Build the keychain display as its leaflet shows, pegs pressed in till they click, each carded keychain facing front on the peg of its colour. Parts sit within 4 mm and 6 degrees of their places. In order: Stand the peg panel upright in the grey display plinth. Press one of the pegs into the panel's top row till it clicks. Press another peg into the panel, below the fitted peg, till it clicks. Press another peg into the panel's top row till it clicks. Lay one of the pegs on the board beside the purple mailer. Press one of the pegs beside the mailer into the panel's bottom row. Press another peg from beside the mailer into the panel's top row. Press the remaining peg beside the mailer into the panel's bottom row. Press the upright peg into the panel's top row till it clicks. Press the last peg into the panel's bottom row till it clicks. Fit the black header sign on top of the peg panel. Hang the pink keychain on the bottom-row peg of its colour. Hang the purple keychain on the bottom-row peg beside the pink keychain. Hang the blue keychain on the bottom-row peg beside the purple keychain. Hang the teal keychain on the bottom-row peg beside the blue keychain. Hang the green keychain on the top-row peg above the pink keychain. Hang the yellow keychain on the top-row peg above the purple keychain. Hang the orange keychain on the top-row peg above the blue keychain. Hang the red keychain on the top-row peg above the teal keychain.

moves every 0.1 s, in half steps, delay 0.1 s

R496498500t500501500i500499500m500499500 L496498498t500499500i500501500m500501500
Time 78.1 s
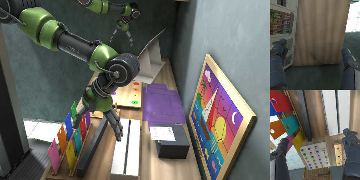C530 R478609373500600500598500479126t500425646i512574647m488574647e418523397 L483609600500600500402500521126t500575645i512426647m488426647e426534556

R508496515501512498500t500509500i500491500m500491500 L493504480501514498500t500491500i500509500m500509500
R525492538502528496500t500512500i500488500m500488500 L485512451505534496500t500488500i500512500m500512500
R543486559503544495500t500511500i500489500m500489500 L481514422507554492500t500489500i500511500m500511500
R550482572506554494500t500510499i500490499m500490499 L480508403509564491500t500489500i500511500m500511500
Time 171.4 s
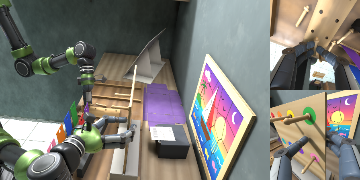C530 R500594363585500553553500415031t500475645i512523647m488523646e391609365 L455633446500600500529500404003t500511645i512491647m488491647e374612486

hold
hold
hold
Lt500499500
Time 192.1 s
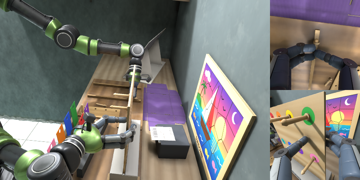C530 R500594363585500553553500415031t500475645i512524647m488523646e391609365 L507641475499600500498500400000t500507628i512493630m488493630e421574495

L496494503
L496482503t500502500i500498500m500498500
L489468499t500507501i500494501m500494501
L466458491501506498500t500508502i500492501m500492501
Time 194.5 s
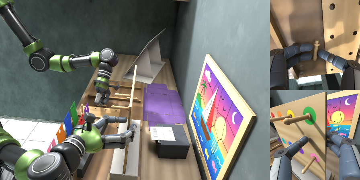C530 R500594363585500553553500415031t500475645i512524647m488523646e391609365 L469646460499600496472496404013t500516629i512486631m488486631e390604490

L501504512
L499504511
L500504509
hold
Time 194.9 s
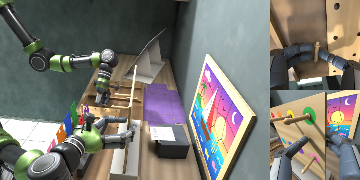C530 R500594363585500553553500415031t500475645i512524647m488523646e391609365 L469647461499600496472496404013t500516629i512486631m488486631e390604491

hold
hold
hold
L499502502t500499500
hold
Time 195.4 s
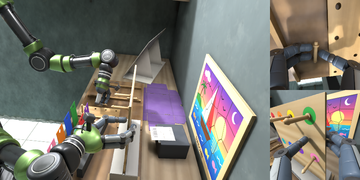C530 R500594363585500553553500415031t500475645i512524647m488523646e391609365 L469647462499600496472496404013t500516629i512486631m488486631e390604491

hold
hold
Lt500497500i500502500m500502500
Lt500495500i500505500m500505500
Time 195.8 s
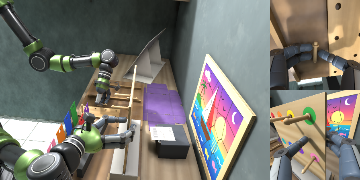C530 R500594363585500553553500415031t500475645i512524647m488523646e391609365 L470647462499600496472496404013t500516629i512486631m488486631e390604491

hold
Lt500495500i500505500m500505500
Lt500501500i500505500m500501500
L496502503t500499499i500501499m500501499
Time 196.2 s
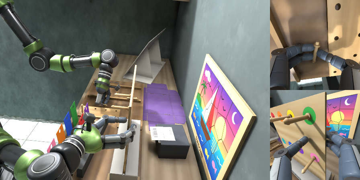C530 R500594363585500553553500415031t500475645i512524647m488523646e391609365 L470647461499600496472496404005t500512630i512490631m488490631e390604491

Li500500499
Li500499499
hold
hold
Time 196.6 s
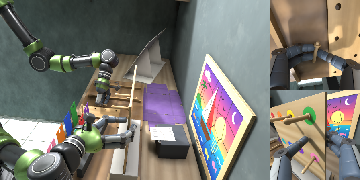C530 R500594363585500553553500415031t500475645i512524647m488523646e391609365 L470647462499600496472496404005t500513629i512490630m488490630e390604491

hold
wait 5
L497496501
L498492504
L502484505500498500500
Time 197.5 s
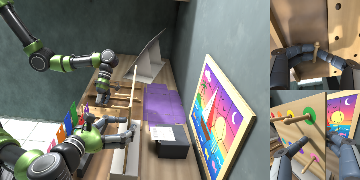C530 R500594363585500553553500415031t500475645i512524647m488523646e391609365 L470647462499600496472496404005t500512629i512490630m488490630e390604491

L509476509500494500500
L524470520501488498500
L541468533501480498500
L558476547504472497500
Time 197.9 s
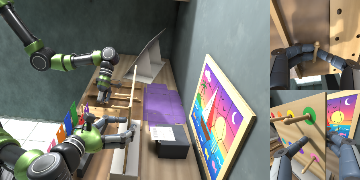C530 R500594363585500553553500415031t500475645i512524647m488523646e391609365 L472644463499600496475496403005t500512629i512490630m488490630e391604491

L571484559504468497500
L572496559504466497500
L567502557504468497500
L550506543504476497500
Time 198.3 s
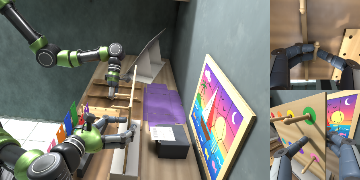C530 R500594363585500553553500415031t500475645i512524647m488523646e391609365 L483642472500600498492498400005t500512629i512490630m488490630e397600494

L532508529503484499500
L517506516
hold
hold
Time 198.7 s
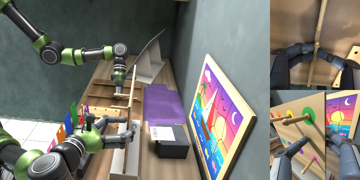C530 R500594363585500553553500415031t500475645i512524647m488523646e391609365 L489643476500600500501500400005t500512629i512490630m488490630e402596495

hold
hold
L496500503
L496502503
hold
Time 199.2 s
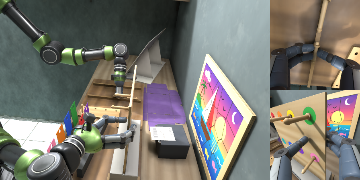C530 R500594363585500553553500415031t500475645i512524647m488523646e391609365 L489643476501600500501500400005t500512629i512490630m488490630e402596496

L497502501
hold
hold
hold
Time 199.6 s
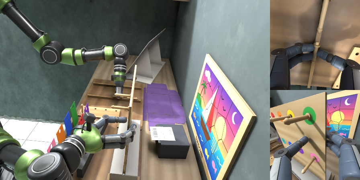C530 R500594363585500553553500415031t500475645i512524647m488523646e391609365 L489643476501600500501500400005t500512629i512490630m488490630e402596496

hold
Lt500499500
Lt500501500i500499500m500499500
Lt500503500i500497500m500498500
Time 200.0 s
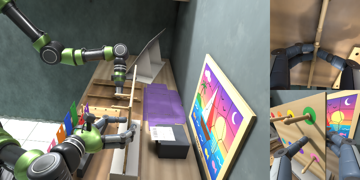C530 R500594363585500553553500415031t500475645i512524647m488523646e391609365 L489644476501600500501500400005t500512629i512490630m488490630e402596496

Lm500497500
hold
Li500498500m500498500
Lm500498500
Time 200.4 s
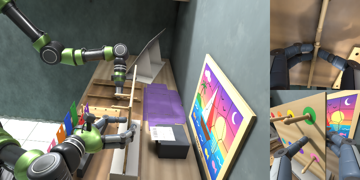C530 R500594363585500553553500415031t500475645i512524647m488523646e391609365 L489644476501600500501500400011t500515629i512487630m488487630e402596496

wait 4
L499486502
L496468500
L485440490503504499500
L472420471505506498500
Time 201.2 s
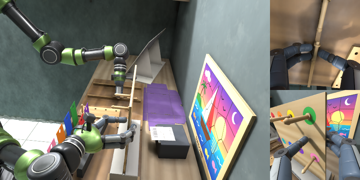C530 R500594363585500553553500415031t500475645i512524647m488523646e391609365 L489642476501600500501500400012t500515629i512486630m488485630e402596496

L459430437509510500500
L451452405509512500500
L448482381511514501500
L450502369509514500500
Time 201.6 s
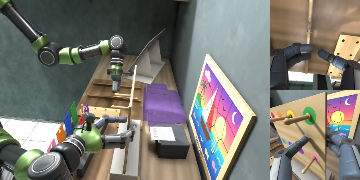C530 R500594363585500553553500415031t500475645i512524647m488523646e391609365 L484632469501600503497503400012t500515629i512486630m488485630e400597491

L451514367509512500500
L452520365509512500500
L454524366509512500500
L457530370507512499500
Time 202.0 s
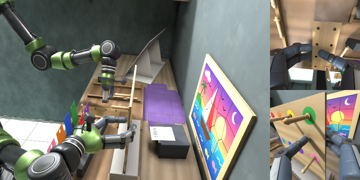C530 R500594363585500553553500415031t500475645i512524647m488523646e391609365 L476633448501600509490509401012t500515629i512486630m488485630e397599482

L463538391507510499500
L472544421505508498500
L483536455503506499500
hold
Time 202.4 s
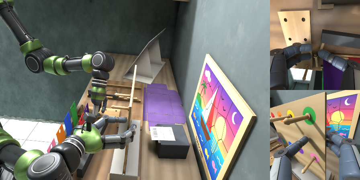C530 R500594363585500553553500415031t500475645i512524647m488523646e391609365 L470638429502599514484514402012t500515629i512486630m488485630e394598473

hold
hold
hold
L498512504
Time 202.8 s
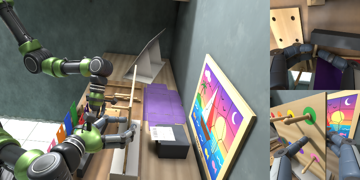C530 R500594363585500553553500415031t500475645i512524647m488523646e391609365 L470641427502599514482514403012t500515629i512486630m488485630e394598472

L498526504
L497532505
L498528504
L498516504
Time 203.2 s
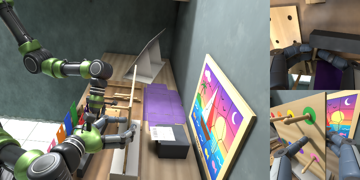C530 R500594363585500553553500415031t500475645i512524647m488523646e391609365 L469645427502599514482514403012t500515629i512486630m488485630e393599472

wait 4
L499500502t500501501
hold
hold
hold
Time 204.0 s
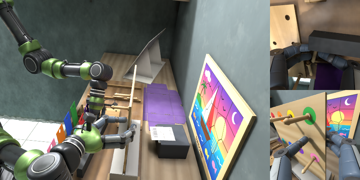C530 R500594363585500553553500415031t500475645i512524647m488523646e391609365 L470647427503599514482514403013t500515629i512486630m488485630e393599473

L497502501500498500500
hold
hold
L498502504
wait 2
Lt500498501i500503500m500503500
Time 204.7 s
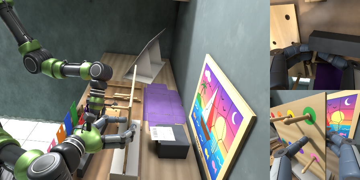C530 R500594363585500553553500415031t500475645i512524647m488523646e391609365 L470647427502599514483514402012t500515629i512486630m488485630e393599473

Lt500496501i500505500m500505500
hold
Lt500495500i500505500m500505500
Lt500499500i500501500m500501500
Lt500499499
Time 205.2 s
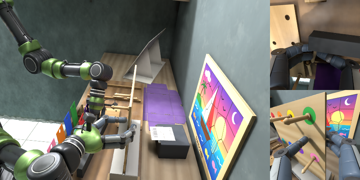C530 R500594363585500553553500415031t500475645i512524647m488523646e391609365 L470647427502599514483514402005t500512630i512490631m488490631e393599473

hold
Li500501499m500501499
hold
hold
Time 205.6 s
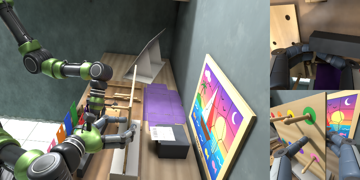C530 R500594363585500553553500415031t500475645i512524647m488523646e391609365 L470647427502599514483514402005t500512629i512490631m488489631e393599473

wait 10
L496496503
L496490503
L496482503
L496476503
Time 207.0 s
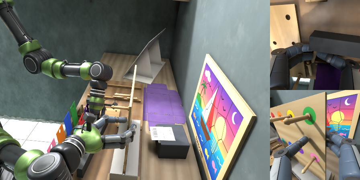C530 R500594363585500553553500415031t500475645i512524647m488523646e391609365 L470647427502599514483514402005t500512629i512490631m488490630e393599473

L497472505
L497472514498498499500
L501474544496494500500
L504480577493488501500
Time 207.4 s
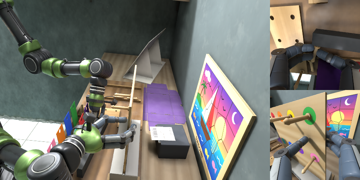C530 R500594363585500553553500415031t500475645i512524647m488523646e391609365 L469643428502599514483514402005t500512629i512490631m488490630e393599473

L506488612492484502500
L507494635490480501500
L507498647490478501500
L505500650488478501500
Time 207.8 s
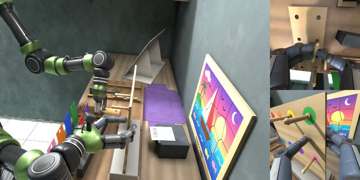C530 R500594363585500553553500415031t500475645i512524647m488523646e391609365 L471640442501600509491509401005t500512629i512490631m488490630e391602480

L505502646490478501500
L505504634490480501500
L504508611492484502500
L503510588493488501500
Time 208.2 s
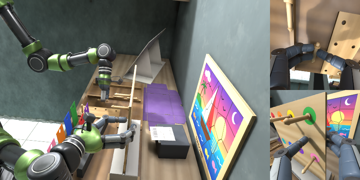C530 R500594363585500553553500415031t500475645i512524647m488523646e391609365 L472641465500600503503503400005t500512629i512490631m488490630e388605491

L501510557496492500500
L499508536
L499506518
L498502508
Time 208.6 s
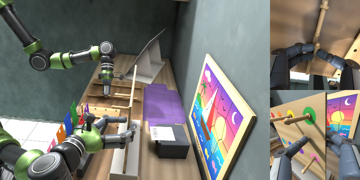C530 R500594363585500553553500415031t500475645i512524647m488523646e391609365 L473642476499600500508500400005t500512629i512490631m488490630e387606496

hold
hold
hold
L499500502
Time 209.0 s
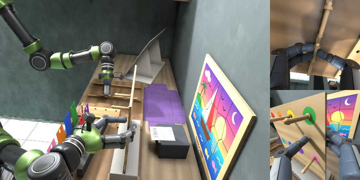C530 R500594363585500553553500415031t500475645i512524647m488523646e391609365 L473643477499600500509500400005t500512629i512490631m488490630e387606496

hold
hold
hold
L496500503i500501499
Lt500499500
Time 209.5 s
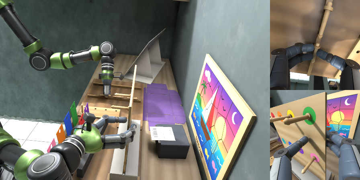C530 R500594363585500553553500415031t500475645i512524647m488523646e391609365 L473643477499600500509500400005t500512629i512490631m488490630e387606496

Lt500501500i500499500m500499500
Lt500502500i500497500m500497500
Lt500503500i500496500m500496500
Lt500503500i500497500m500497500
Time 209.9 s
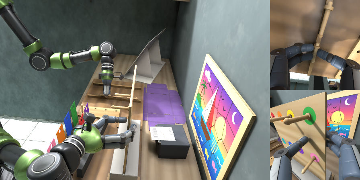C530 R500594363585500553553500415031t500475645i512524647m488523646e391609365 L473643477499600500509500400008t500513629i512488631m488488630e387606496

Li500498500
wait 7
L497488501
L500478500
L504462500
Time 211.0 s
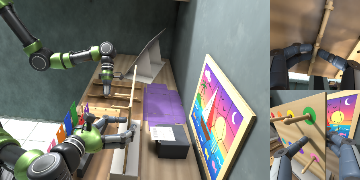C530 R500594363585500553553500415031t500475645i512524647m488523646e391609365 L473643477499600500509500400013t500516629i512486631m488486630e387606496

L512452499
L524446502
L534446500
L527460501
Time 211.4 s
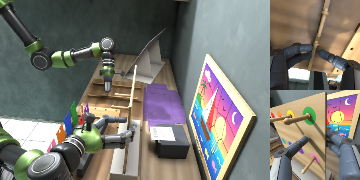C530 R500594363585500553553500415031t500475645i512524647m488523646e391609365 L474637477499600500509500400013t500516629i512486631m488486630e390605496

hold
L504490500
hold
hold
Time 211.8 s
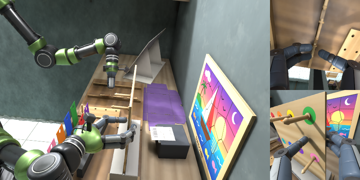C530 R500594363585500553553500415031t500475645i512524647m488523646e391609365 L478632477499600500509500400013t500516629i512486631m488486630e394602496

hold
hold
Lt500506506i500494506m500494506
Lt500524516i500477515m500477515
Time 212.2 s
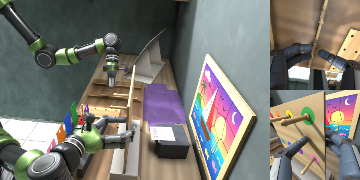C530 R500594363585500553553500415031t500475645i512524647m488523646e391609365 L478632477499600500509500400013t500516629i512486631m488486630e395602496

Lt500545517i500456517m500456517
Lt500551510i500449510m500449510
Lm500463502
Lt500519497i500480497m500480497
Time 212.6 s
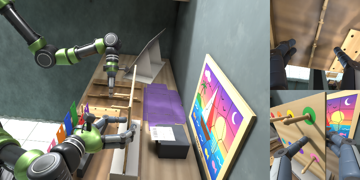C530 R500594363585500553553500415031t500475645i512524647m488523646e391609365 L478632477499600500509500400109t500564648i512438649m488438649e395602496

hold
Lm500497499
L499498502t500497500i500502500m500503500
L513498498507516492500t500488500i500512500m500512500
L528498495517534482500t500488500i500512500m500512500
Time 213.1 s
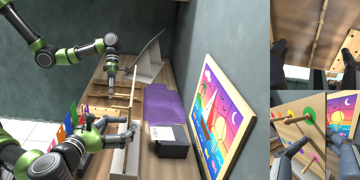C530 R500594363585500553553500415031t500475645i512524647m488523646e391609365 L478632477499600500509500400126t500574645i512427647m488427647e395602496

L542498489523552474500t500489500i500510500m500511500
L548496487528558470500t500489500i500510500m500511500
L551496486528560470500t500489500i500511500m500511500
L550494488528562470500t500489500i500511500m500511500
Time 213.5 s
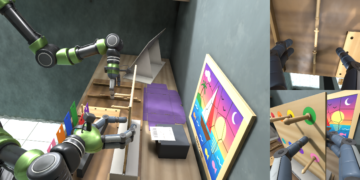C530 R500594363585500553553500415031t500475645i512524647m488523646e391609365 L484632476511599509487510401101t500559646i512441647m488442647e397600493

L549494490528562470500t500489500i500510500m500511500
L549492490528562470500t500489500i500511500m500511500
L546492491529562472500t500489500i500511500m500511500
L546492491529562472500t500489500i500511500m500512500
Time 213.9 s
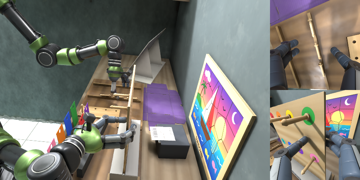C530 R500594363585500553553500415031t500475645i512524647m488523646e391609365 L493631474532593516459529414074t500546646i512454647m488456647e400598490

L545488492529564475500t500488500i500512500m500512500
L545486492528564477500t500488500i500512500m500512500
L542484493529566479500t500487500i500513500m500513500
L539482496529566479500t500487500i500513500m500513500
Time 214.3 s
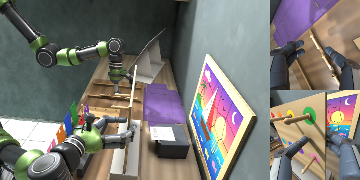C530 R500594363585500553553500415031t500475645i512524647m488523646e391609365 L501629472551585516438549438046t500532646i512468647m488469647e401596487

L536482497530566482500t500492500i500513500m500511500
L533480497528566486500t500496499i500503499m500503499
L530480498529568488500t500497499i500503499m500503499
L525482500529568493500t500497499i500503499m500503499
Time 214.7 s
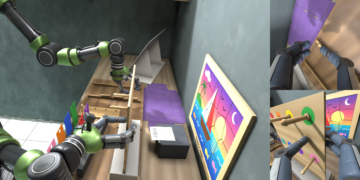C530 R500594363585500553553500415031t500475645i512524647m488523646e391609365 L508627471563577508427563472022t500520646i512481647m488482647e403595486

L519486503531568496500m500503500
L515490506532566499500t500499500i500502500m500501500
L510494507532566504500t500499500
L505500507532566508500
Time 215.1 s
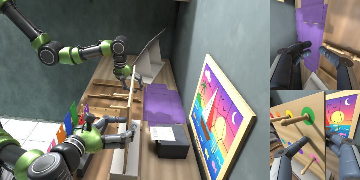C530 R500594363585500553553500415031t500475645i512524647m488523646e391609365 L512624471566575496426566510017t500518645i512484646m488484646e405593485

L500504509533566511500i500501500m500501500
L495506509534566514500
L490506510533564518500
L486508509534562521500m500499500
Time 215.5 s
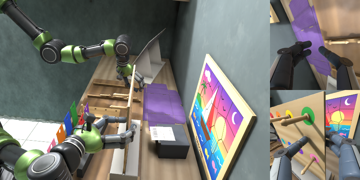C530 R500594363585500553553500415031t500475645i512524647m488523646e391609365 L513625472560579487434558547016t500517645i512484646m488484646e408590485

L484506509533562522500
L482506508532562524500
L482506508534562525500
L482504508534560525500
